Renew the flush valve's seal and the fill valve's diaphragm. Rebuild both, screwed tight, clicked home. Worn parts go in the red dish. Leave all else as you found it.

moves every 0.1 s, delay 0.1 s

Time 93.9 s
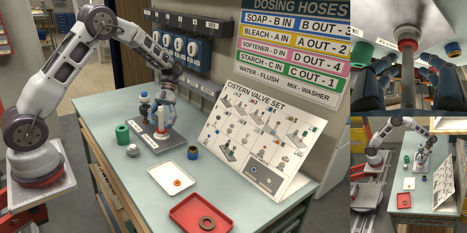C530 R483626469481577439595500470049t519467647i518532647m482532647r482468647e434525460

R500457500
R500456500
R501456500500499500500t500502500i500498500m500498500r500501500
R502460498502492500500t500505499i500494499m500495499r500506499
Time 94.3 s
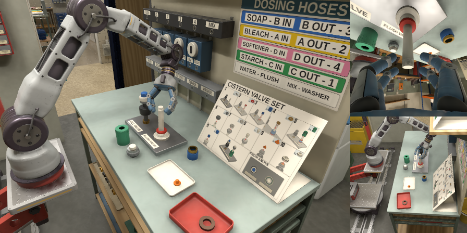C530 R483609469481577439595500470049t519467647i518532647m482532647r482468647e428519456

R505468495505484499500t500502500i500499500m500499500r500501500
R513485488509476499500
R521503481512469500500t500499500
R528521474515460502500i500501500
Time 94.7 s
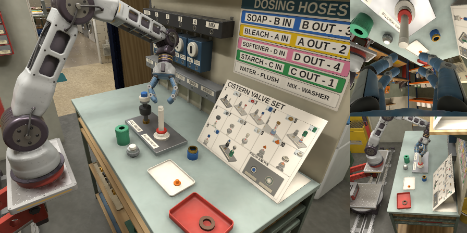C530 R487599466496583444600501494044t519470647i518530647m482530646r482470647e420511450

R531531472517454504500
R530535473517454506500
R528534476515457507500
R526533478513459509500
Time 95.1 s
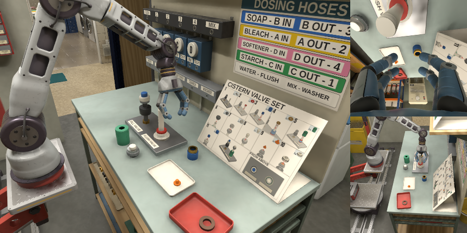C530 R500611456517593468585502552045t519470647i518531646m482531647r482470647e416506439

R525534479511461510500
R524533480510462511500
R523532481508463512500
R524532481506463513500
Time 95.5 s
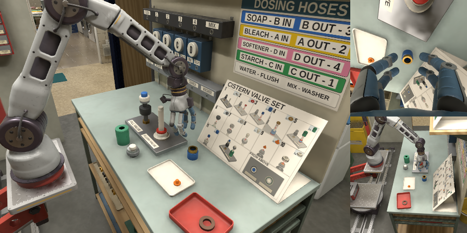C530 R510624448514599492546501589045t519470647i518531646m482531647r482470647e424508431

R521529484504467512500
R515522488502476509500
R508512494501486505500
R503505498500494502500
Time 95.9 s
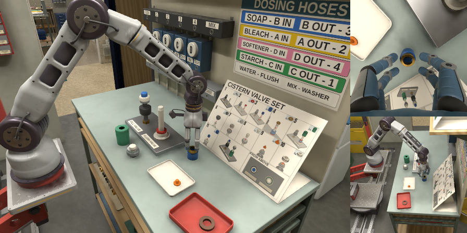C530 R517635443501600500508500600045t519470647i518531646m482531647r482470647e439518428

R500501499500498500500
hold
hold
hold
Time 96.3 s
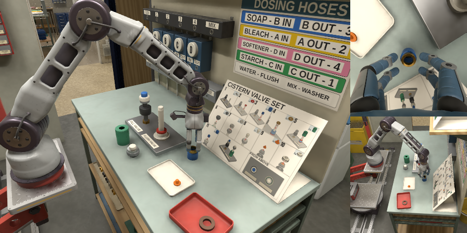C530 R517635442500600500505500600045t519470647i518531646m482531647r482470647e441519428

R500504500
R501509500
R500517499
R500522499t500502500i500498500m500498500r500502500
R500521499t500505500i500495500m500495500r500505500
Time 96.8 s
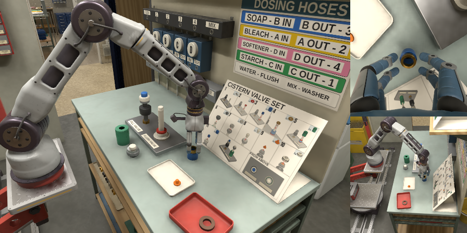C530 R517638442500600500505500600045t519470647i518531646m482531647r482470647e442520428

R500514500
R500506500t500505500i500495500m500495500r500505500
Rt500505500i500495500m500495500r500505500
Rt500505500i500495500m500495500r500505500
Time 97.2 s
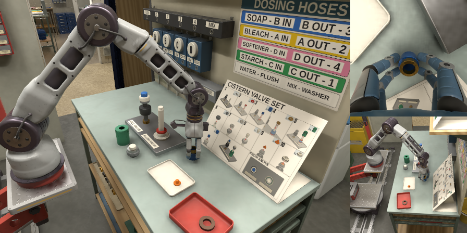C530 R517645442500600500505500600035t519475647i518526646m482526646r482474647e445523428

Rt500505500i500495500m500495500r500505500
Rt500505500i500495500m500495500r500505500
Rt499500500i500495500m500499500r500505500
Rt500501500i500499500m500499500r500501500
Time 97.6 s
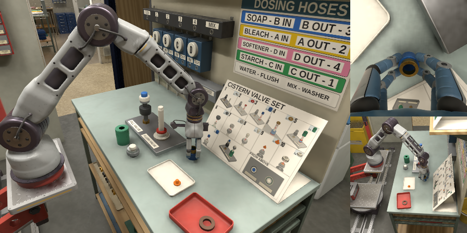C530 R517645442500600500505500600026t519480647i518521647m482521647r482479647e445523428

Rt500507498i500490497m500490497r500509497
Rt500515495i500482493m500480493r500518493
Rt500516494i500479491m500478491r500521491
Rt500512495i500483493m500483493r500517493
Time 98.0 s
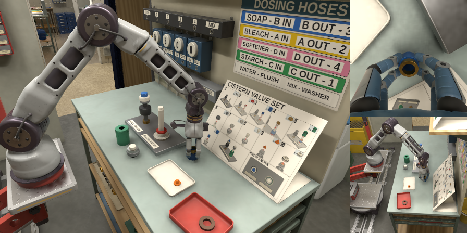C530 R517645442500600500505500600021t519482647i518519646m482519646r482482646e445523428

Ri500484494m500484494
hold
R500497500
R500491500
R499481500500493500500
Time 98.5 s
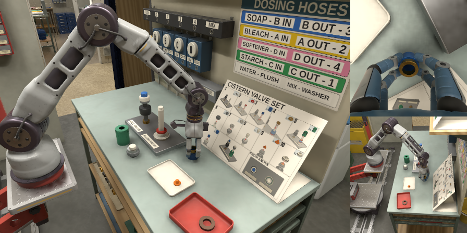C530 R517644442500600500505500600020t519482646i518519646m482519646r482482646e445522428

R498469502500482500500
R494456506500470500500i500483493m500483493r500518493
R488448511500461500500t499513495i500480492m500481492r500520492
R481445516500456501500t499515494i500478491m500478491r500522491
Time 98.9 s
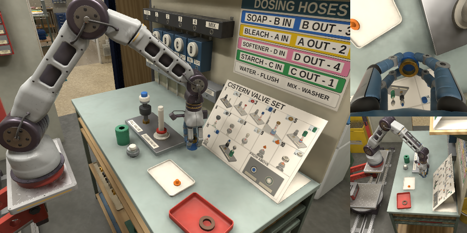C530 R516630443500600500476500597020t519482646i518519646m482519646r482482646e439517428

R476448522500455501500t499516493i500477490m500477490r500523489
R471452527500454501500
R466456530500454500500r500523490
R463461533500454500500
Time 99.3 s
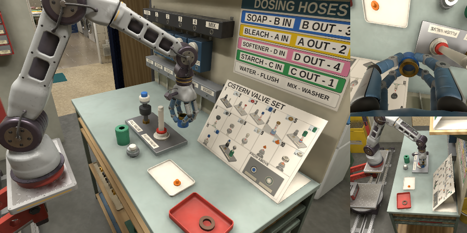C530 R505610453500600500423500564020t519483646i518519646m482518646r482482646e425508429

R461467535500454501500
R462477535500458501500
R465488531500464501500
R474499523500472500500
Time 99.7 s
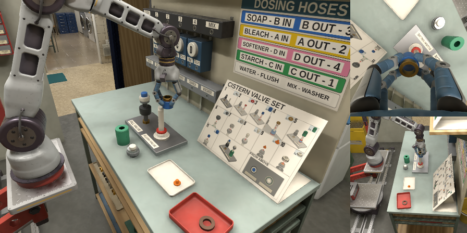C530 R490598466501600500400501508019t519483646i518519646m482518646r482482646e410502431

R485507513500481501500
R494508505500490501500
R498505501500496501500
R499501500501499500500
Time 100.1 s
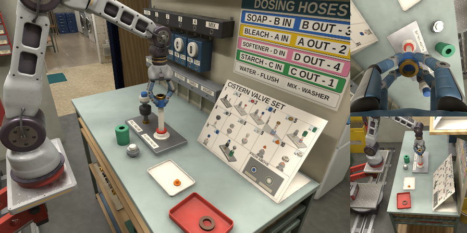C530 R484600471500600499401500484019t519483646i518519646m482518646r482482646e406501432

hold
hold
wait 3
R500503501
R501506501
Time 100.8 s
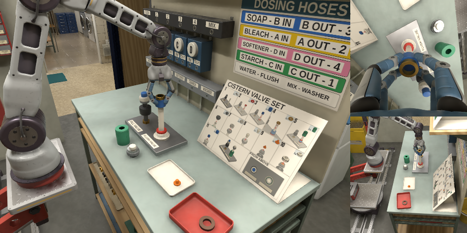C530 R484600471500600500401500484019t519483646i518519646m482518646r482482646e406501432

R501507501
R500506500
hold
hold
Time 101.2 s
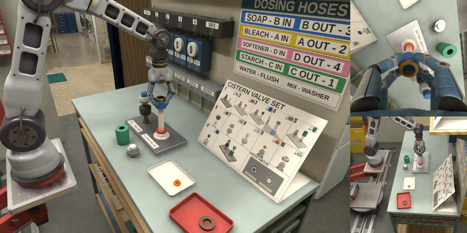C530 R484603471500600500401500484019t519483646i518519646m482518646r482482646e407501432

hold
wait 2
R500506500
R500514500
R500526500
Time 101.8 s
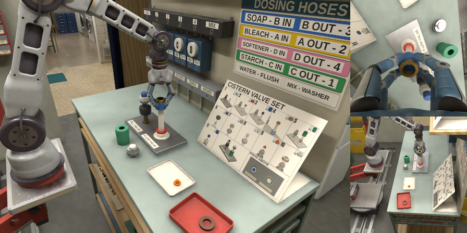C530 R484604471500600500401500484019t519483646i518519646m482518646r482482646e407501432

R500535500
R500541500
R500541500
R500537500
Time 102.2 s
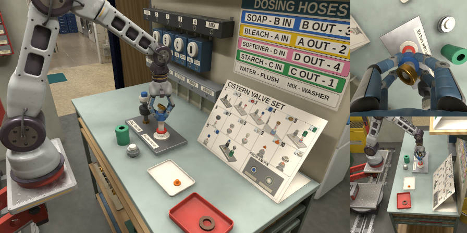C530 R484619471500600500401500484019t519483646i518518646m482518646r482482646e413504435

R500531500
R499520500t499512495i501481492m501481492r501519492
R500511500t499507497i501488496m501488496r501512496
R499505500t500503499i500496499m500496499r500504499
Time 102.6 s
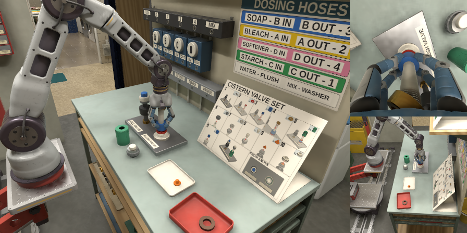C530 R484629471500600500401500484020t519483646i518518646m482518646r482482646e419507438

R500504500t500501500i500501500m500501500r500501500
R500500500t500500499r500500499
Rt500499500r500500499
Ri500500499m500500499r500499500
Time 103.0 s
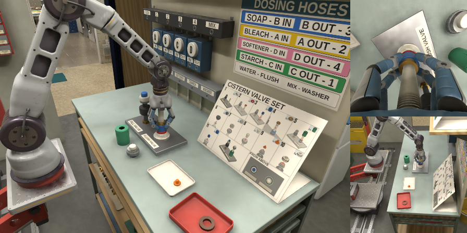C530 R484630471500600500401500484023t519481646i518521646m482520646r482481646e419507438

Rt500497500i500502500m500502500r500497500
Rt499492500i500507500m500507500r500493500
Rt499489500i500510500m500510500r500489500
Rt499492501m500509501r500492501
Rt500497501i500503501m500504501r500496501
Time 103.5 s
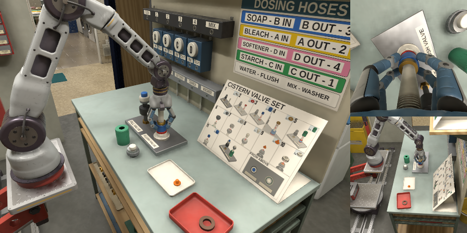C530 R484630471500600500401500484036t519474646i518526646m482526646r482475646e419507438

hold
Rt500501500m500499500
Ri500499500
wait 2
R500495500t500497500i500503500m500503500r500497500
R500488500t500493500i500507500m500506500r500494500
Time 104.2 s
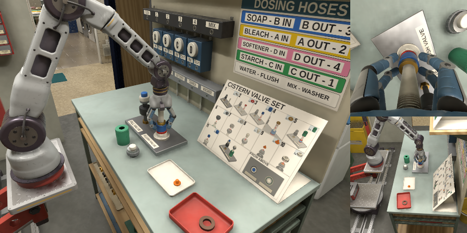C530 R484630471500600500401500484042t519471647i518529647m482530647r482471647e419507438

R500476500t500492500i500508500m500507500r500493500
R500467500
R500459500
R500458500i500501500
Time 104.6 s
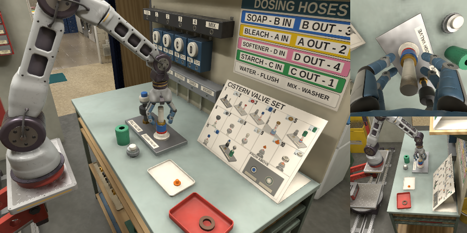C530 R484622471500600500401500484056t519464647i518536647m482535647r482465647e415505436

R500458500500499500500r500499500
R498463500
R487472499
R474483498
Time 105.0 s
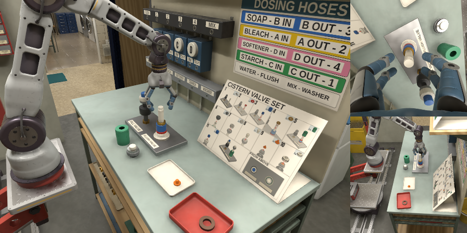C530 R484605471501600501401501483058t519463647i518537647m482536647r482464647e407501432

R459496497
R449508496
R444518495500499500500
R444525496
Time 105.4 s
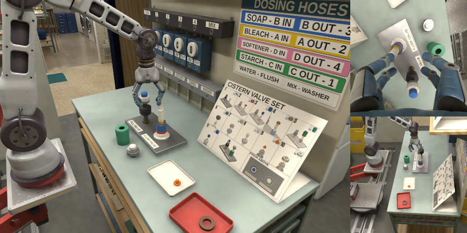C530 R469603470501600500401501483058t519463647i518537647m482536647r482463647e395497428

R448532496
R454537496500499501500
R465539496
R476537498
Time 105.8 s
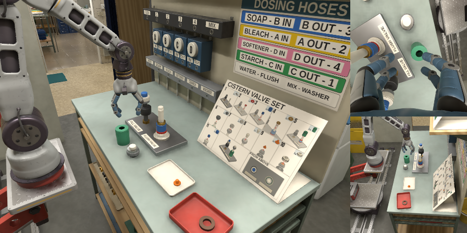C530 R448615468501600500402501482058t519463647i518537647m482536647r482463647e386496424

R488528499
R495518500
R499508500
hold
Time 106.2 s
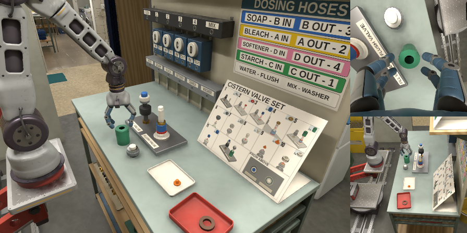C530 R442626468500600500402500482058t519463647i518537647m482536647r482463647e389496427

hold
R500500500
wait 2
R500503500
R500507500
R500514500
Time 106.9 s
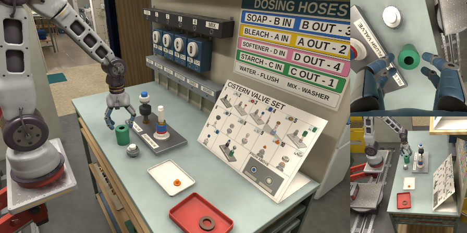C530 R442628468500600500402500482058t519463647i518537647m482536647r482463647e390496428

R500517500t500502500i500498500m500498500r500502500
R500516500t500505500i500495500m500495500r500505500
R500511499t500505500
Rt500505500i500495500m500495500r500505500
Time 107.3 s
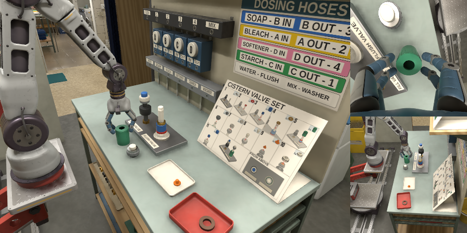C530 R442634468500600500402500482055t519464647i518535647m482535647r482465647e394498431

R500502500t500505500i500495500m500495500r500505500
Rt500506500i500494500m500495500r500505500
Rt500506500i500494500m500495500r500505500
Rt500501500i500498500m500498500r500501500
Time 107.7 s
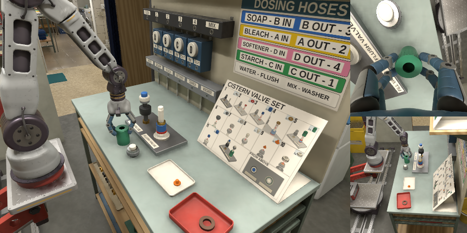C530 R442635468500600500402500482043t519471647i518530647m482530647r482470647e395498432

Rt500507498i500489497m500489497r500511497
Rt500514496i500480494m500479494r500520494
Rt500519494i500474491m500473491r500526491
Rm500475491
hold
Rm500476492
R500497500
R500491500t499517494
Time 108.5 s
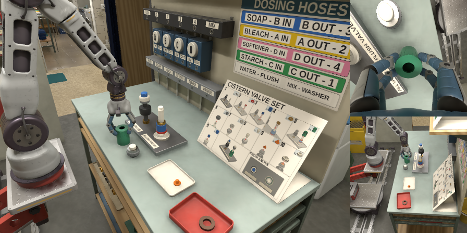C530 R442635468500600500402500482038t519473647i518527646m482527646r482472646e395498432

R501481500
R503470500
R508458500500499500500
R515449501
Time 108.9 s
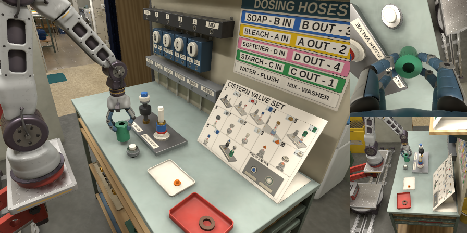C530 R442628468500600500402500482038t519473646i518527646m482527646r482472646e390497428

R524446502
R532447503
R539451504499499500500
R543456504
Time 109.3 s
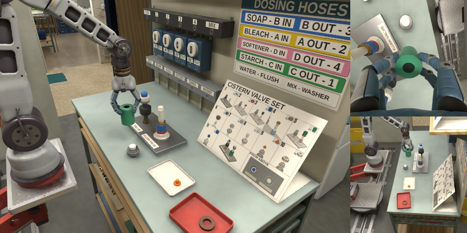C530 R451607469500600501402501481038t519473646i518527646m482527646r482472646e384495422

R548462504
R552467504
R551477504500499500500
R545488504
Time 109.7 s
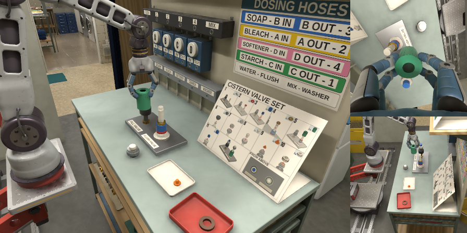C530 R469591470500600500402500480038t519473646i518527646m482527646r482472646e392496426

R533499503
R520506502
R508508500
R502505500
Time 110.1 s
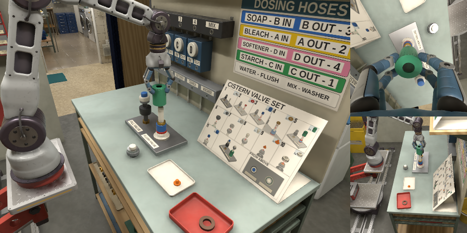C530 R483589471500600500402500479038t519473646i518527646m482527646r482472646e402499430

hold
hold
R500500500
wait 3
R500506500
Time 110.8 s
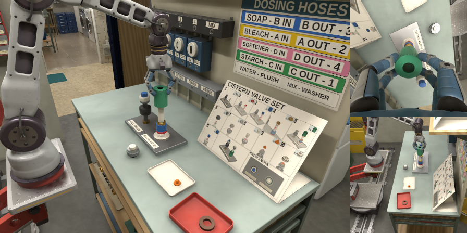C530 R484590471500600500402500479038t519473646i518527646m482527646r482472646e403500430

R500514499
R500527499
R500535499
R499539499
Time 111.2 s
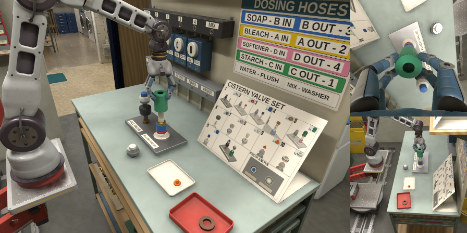C530 R484597471500600500402500479038t519473646i518527646m482527646r482472646e405500431

R499536499
R500526500
R500516500
R500506500
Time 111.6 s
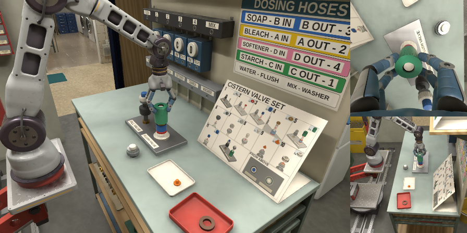C530 R484610471500600500402500479038t519473646i518527646m482527646r482472646e409502433

R500502500
hold
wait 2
R500503500
R500507501
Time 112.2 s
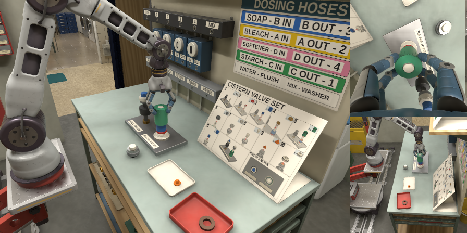C530 R484611471500600500402500479038t519473646i518527646m482527646r482472646e410502434

R500509501
R500507500
R500504500
hold
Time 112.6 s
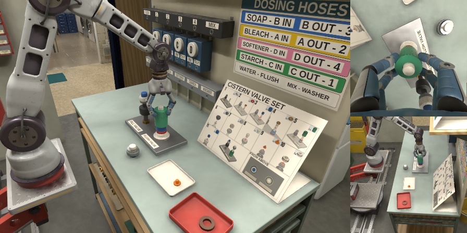C530 R484614471500600500402500479038t519473646i518527646m482527646r482472646e411503434

hold
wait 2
R500501499
R500502500
R500504500
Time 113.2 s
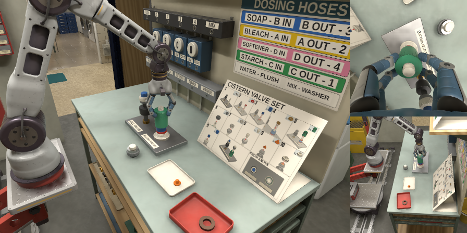C530 R484615471501600500402501479038t519473646i518527646m482527646r482472646e411503434

R500505500
R500505499
R500505500
R500505500
